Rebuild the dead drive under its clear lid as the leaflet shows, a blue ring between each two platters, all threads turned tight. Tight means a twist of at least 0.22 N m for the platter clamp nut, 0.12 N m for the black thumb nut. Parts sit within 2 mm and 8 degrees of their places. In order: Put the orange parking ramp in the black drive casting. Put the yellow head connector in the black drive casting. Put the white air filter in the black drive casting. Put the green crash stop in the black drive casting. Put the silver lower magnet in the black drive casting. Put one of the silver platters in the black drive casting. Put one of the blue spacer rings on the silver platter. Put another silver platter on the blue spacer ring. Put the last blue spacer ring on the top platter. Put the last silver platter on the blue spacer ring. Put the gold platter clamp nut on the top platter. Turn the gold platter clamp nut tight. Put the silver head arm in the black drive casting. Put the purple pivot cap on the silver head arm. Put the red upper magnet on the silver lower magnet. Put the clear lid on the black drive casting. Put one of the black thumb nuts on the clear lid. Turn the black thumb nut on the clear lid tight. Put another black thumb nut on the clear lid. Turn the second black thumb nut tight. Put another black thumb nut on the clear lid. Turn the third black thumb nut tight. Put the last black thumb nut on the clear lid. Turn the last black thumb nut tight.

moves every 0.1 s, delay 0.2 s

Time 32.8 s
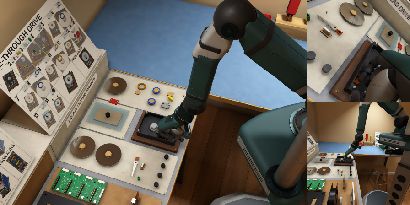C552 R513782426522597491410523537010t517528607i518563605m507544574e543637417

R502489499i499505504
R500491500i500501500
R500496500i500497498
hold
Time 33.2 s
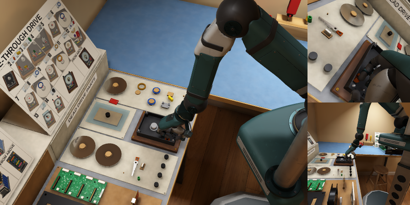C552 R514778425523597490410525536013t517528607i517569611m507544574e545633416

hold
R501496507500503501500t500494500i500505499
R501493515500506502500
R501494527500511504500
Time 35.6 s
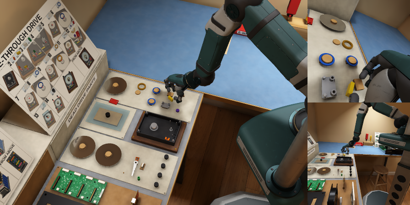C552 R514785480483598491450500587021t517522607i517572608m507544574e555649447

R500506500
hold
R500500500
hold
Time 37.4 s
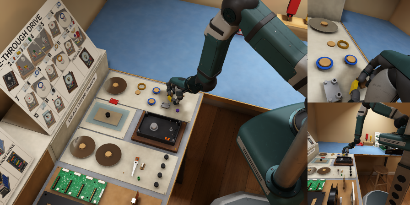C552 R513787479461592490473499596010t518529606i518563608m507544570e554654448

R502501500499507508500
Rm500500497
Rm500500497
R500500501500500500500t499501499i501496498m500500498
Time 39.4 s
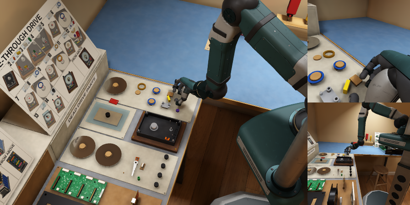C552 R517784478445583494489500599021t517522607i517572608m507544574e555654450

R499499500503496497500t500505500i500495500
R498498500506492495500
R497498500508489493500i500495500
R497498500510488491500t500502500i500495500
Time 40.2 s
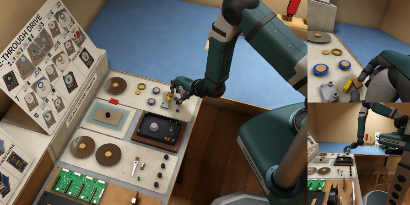C552 R516783478461592499465486592011t517528607i518564608m507544574e554652448

R497499499511487491500t501502498i501496498m500500497
R497499499511486490500t500500499i500499500m499500500
R497499499511486490500t500502499i500498499m500500499
R496499499511487491500t500500501i499502501m500500502
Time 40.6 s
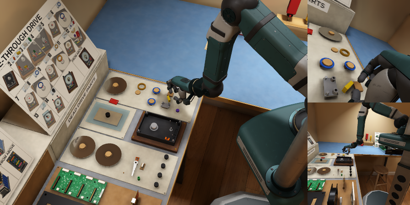C552 R515783479474596508445478581007t518530605i518561607m506544572e554652447

R497499499512487491500
R497499499512486491500
R497500499512487490500
R497500499511487490500
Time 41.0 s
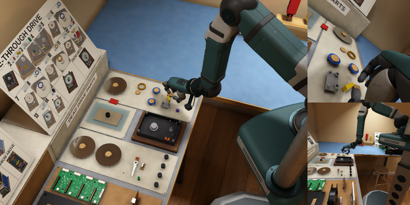C552 R514783479484597520428475564008t518530606i518563608m506544574e552651446

R497500499511487491500
R497499499512487491500
R497500499512487491500
R497500499512487490500
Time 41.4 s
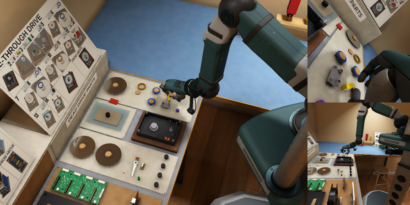C552 R513783479492594534414476545008t518530606i518563608m506544574e551652445

R498501499512487490500
R498500498513487491500
R498501498513487491500
R497501499513487491500
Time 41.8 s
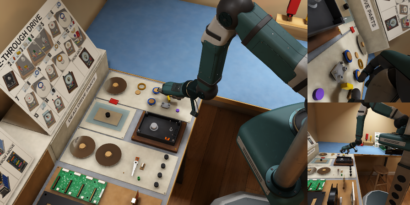C552 R512783479497587549405483524008t518530606i518563608m506544574e550652444

R498501499512488491500
R498501499512488491500
R499502499512489491500
R499502499510490493500
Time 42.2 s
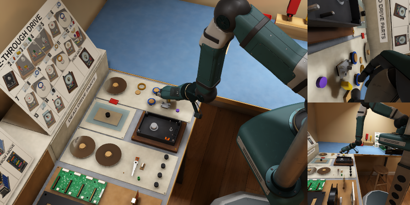C552 R511783479497578563400493504008t518530606i518563608m506544574e548654443

R499501499506494496500
hold
hold
R500500500500500500500
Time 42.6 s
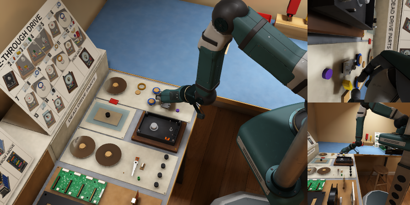C552 R511783479496571570400500495008t518530606i518563608m506544574e547655442

hold
R500503500
R500506501
R501508501
R501508500
R500505500
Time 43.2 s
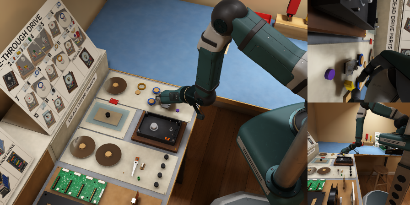C552 R511785480496571570400500495008t518530606i518563608m506544574e547657443

hold
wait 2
Rt500505500i501495500
hold
Ri501495500
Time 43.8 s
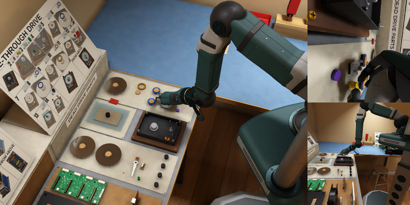C552 R511786480496571570400500495008t518530606i518563608m506544574e546658443

Rt500502500i500495500
Ri500495500
Rt500497500i500495500
Rt500498500i500499500
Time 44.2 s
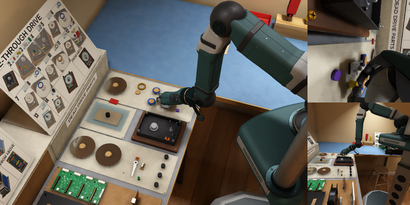C552 R511786480496571570400500495000t518535606i519557608m506544574e546658443

Rt500501498i500499498m500500499
R500500501493505500500t500502499m500500497
R500499502481513500500t500503499i500498499
R500498503473520501500m500500497
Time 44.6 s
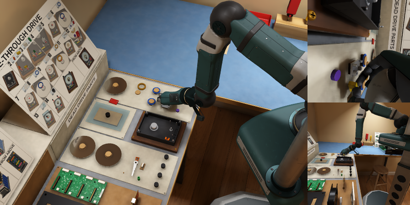C552 R511786479496572570400500495000t517534606i519554607m507544574e547657443

R500499503473523503500m500500497
R500499503477523505500m500500497
R500499502480522505500
R500500502482522506500
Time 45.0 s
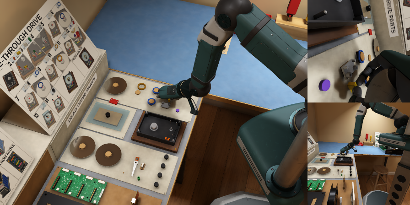C552 R511787480509591540403499523000t517535606i519554607m507544570e550651443

R501500502484523507500
R501500502488518506500
R501500501494509503500
hold
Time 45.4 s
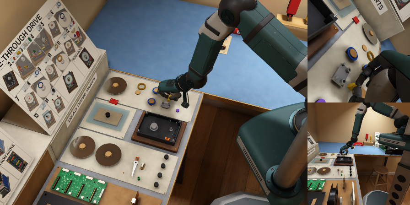C552 R512787479508599513414500552000t517535606i519554607m507544568e552650444

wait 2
Rt500501500i500499500
Rt500500499i500499500
Rt500498500i500502500
Rt500495500i499505500
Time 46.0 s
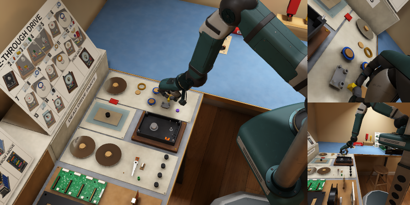C552 R512787479507599510417500555000t517535606i519554607m507544568e552649444

Rt500494500i499510500m500500502
Rt500497500
Rm500500502
Rm500500504
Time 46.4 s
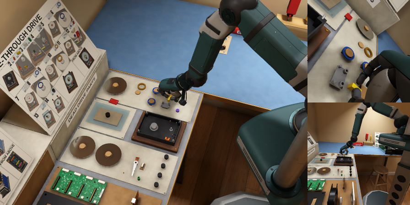C552 R512787479507599510417500555008t517530606i518561607m507544569e552650444

R500498501
R500495501
R501493502500501501500
R502493503
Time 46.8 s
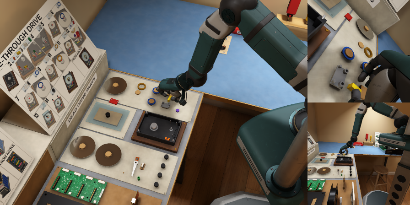C552 R512787479507599510417500555009t517530606i518564607m507544573e552649444

R503495503500501500500m500500501
R502497502
hold
hold
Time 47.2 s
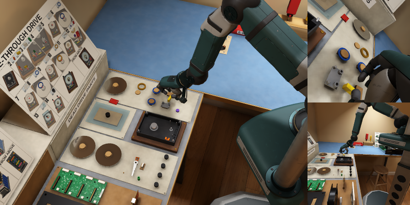C552 R513784480507599510417500556009t517530606i518564607m507544574e553647444

hold
R498501495500498500500
R497502490501497500500
R497506491
R499509495500499500500
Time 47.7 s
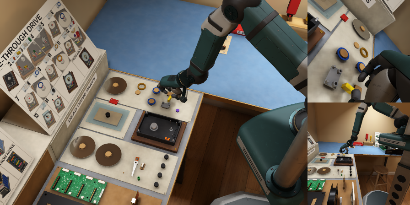C552 R512784479507599511417500555009t517530606i518564607m507544574e553647443

R500508499
hold
hold
hold
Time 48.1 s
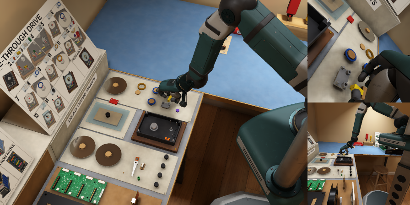C552 R512787478507599511416500554009t517530606i518564607m507544574e551649444

Rt500505501i500496501
hold
Ri500495500
Ri501494500
Rt501501500i501495500
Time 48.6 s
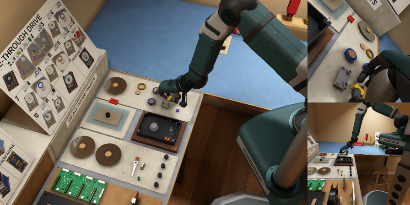C552 R512787478507599511416500554003t517534607i518560608m507544574e551649444

Rt501497500i501495500
Ri500495499
Rt500501499i500498499m500500499
Rt499505500i500497500m499500500
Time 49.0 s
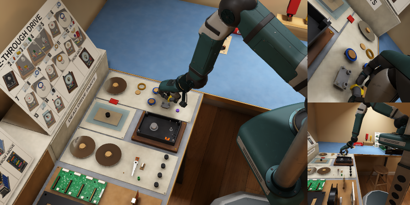C552 R512787478507599511416500554000t518533607i519554608m507544574e551649444

hold
Rt500501499i500499499
Rt501502497i501497497m500500498
R500497500m500500497
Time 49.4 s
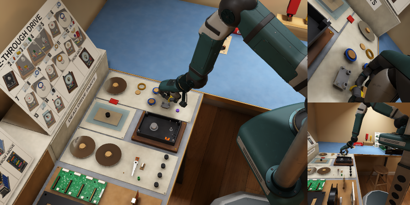C552 R512787477507599511416500554000t518535608i519553609m506543574e551649443

R500491500t500504498i501496498m500500497
R500487499m500500497
R500488499
R500487494499499499500m500500497
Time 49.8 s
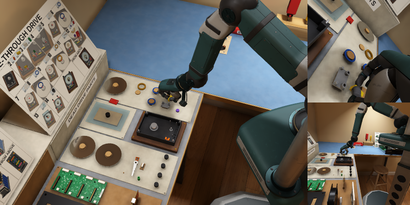C552 R511785478507599511416500554000t518534607i519553608m506544571e552647443

R501484485497498497500
R502483472494497495500m500500497
R502486459492495492500
R502491451491494491500
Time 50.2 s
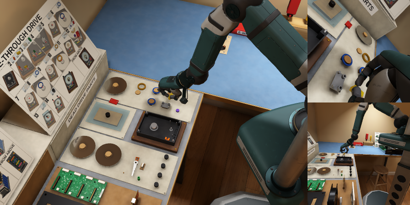C552 R512779473509599509415503552000t518534607i519553608m506544568e554640438

R502495448491493490500
R502497448491493490500
R501498450492492490500
R501500455493493490500
